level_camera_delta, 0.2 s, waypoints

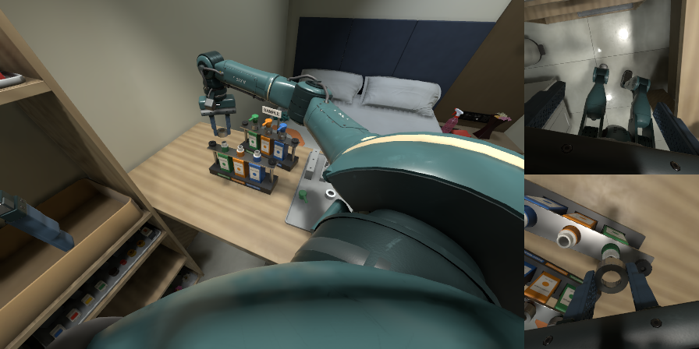R -145 337 562, -1 100 -1, -98 -2 -22, 37. L -295 215 55, 0 100 0, 71 0 71, 110. Base. Head -45 45. Camera 545, 0 71 71, 100 0 0

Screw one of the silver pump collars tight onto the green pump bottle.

R500540500501500501496 L500501500 B500500500 E501500
